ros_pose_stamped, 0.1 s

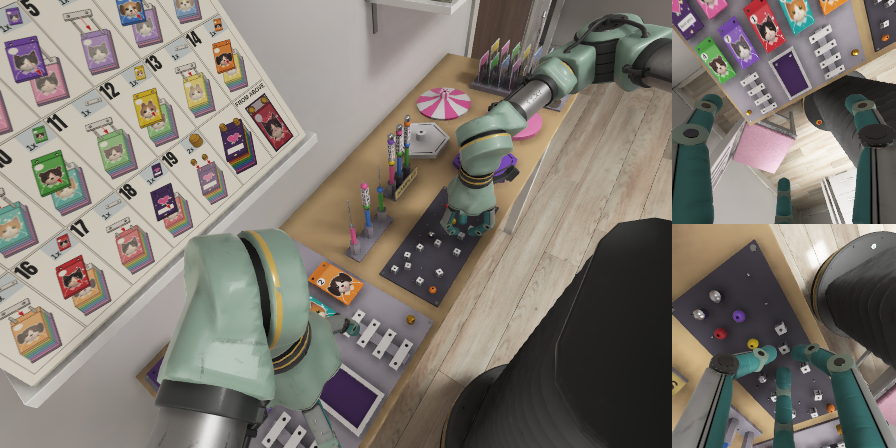R 417 -189 42, 0 0 -100, -50 87 0, 21, tips 0 -18 147, 16 9 147, -16 9 147. L 420 269 257, 0 0 -100, 0 -100 0, 142, tips 0 82 147, 71 -41 147, -71 -41 147. Camera 282 303 699, 45 -42 -79, -79 -59 -14
right_pose: {position: {x: 0.4172, y: -0.1889, z: 0.0423}, orientation: {x: -0.258, y: 0.966, z: -0.001, w: 0.001}}
right_gripper: {position: 0.0212}
right_thumb: {thumb_x: 0.0000, thumb_y: -0.0183, thumb_z: 0.1468}
right_index: {index_x: 0.0163, index_y: 0.0092, index_z: 0.1471}
right_middle: {middle_x: -0.0164, middle_y: 0.0089, middle_z: 0.1470}
left_pose: {position: {x: 0.4204, y: 0.2695, z: 0.2571}, orientation: {x: -1.000, y: 0.000, z: 0.001, w: 0.000}}
left_gripper: {position: 0.1421}
left_thumb: {thumb_x: 0.0000, thumb_y: 0.0820, thumb_z: 0.1466}
left_index: {index_x: 0.0711, index_y: -0.0410, index_z: 0.1465}
left_middle: {middle_x: -0.0711, middle_y: -0.0410, middle_z: 0.1465}

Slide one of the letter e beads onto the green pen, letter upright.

right_pose: {position: {x: 0.4172, y: -0.1880, z: 0.0263}, orientation: {x: -0.258, y: 0.966, z: -0.002, w: 0.000}}
right_gripper: {position: 0.0207}
right_thumb: {thumb_x: 0.0000, thumb_y: -0.0179, thumb_z: 0.1469}
right_index: {index_x: 0.0163, index_y: 0.0091, index_z: 0.1471}
right_middle: {middle_x: -0.0165, middle_y: 0.0090, middle_z: 0.1470}
left_pose: {position: {x: 0.4206, y: 0.2694, z: 0.2570}, orientation: {x: -1.000, y: 0.000, z: 0.001, w: 0.000}}
